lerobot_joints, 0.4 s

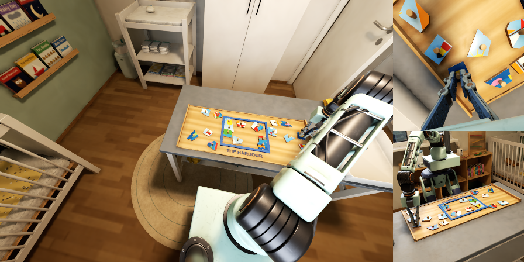R joints 35 64 -2 63 3 53 -19, 545 -375 37, 0 1 -100, 33 94 1, 11. Torso joints 363. Base. Camera -11 149 727, 54 11 -83, 20 -98 0
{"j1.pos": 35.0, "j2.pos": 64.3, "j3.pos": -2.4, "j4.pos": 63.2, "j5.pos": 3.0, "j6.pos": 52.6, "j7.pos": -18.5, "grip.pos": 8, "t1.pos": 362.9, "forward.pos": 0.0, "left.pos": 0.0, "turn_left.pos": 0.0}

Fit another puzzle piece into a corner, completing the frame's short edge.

{"j1.pos": 34.5, "j2.pos": 61.0, "j3.pos": -2.5, "j4.pos": 65.7, "j5.pos": 3.0, "j6.pos": 53.5, "j7.pos": -18.1, "grip.pos": 0, "t1.pos": 362.9, "forward.pos": 0.0, "left.pos": 0.0, "turn_left.pos": 0.0}
